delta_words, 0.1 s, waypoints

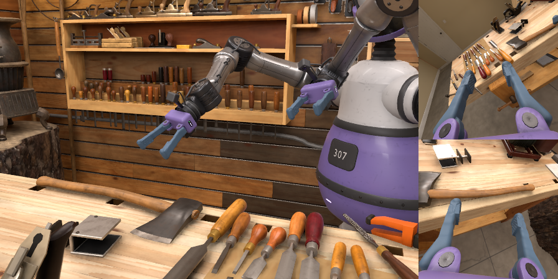R -144 265 986, -64 57 -51, -62 0 78, 100. L 232 162 952, -53 31 -79, -76 25 61, 54. Camera 373, 0 24 97, 100 0 0

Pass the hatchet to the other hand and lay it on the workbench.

done
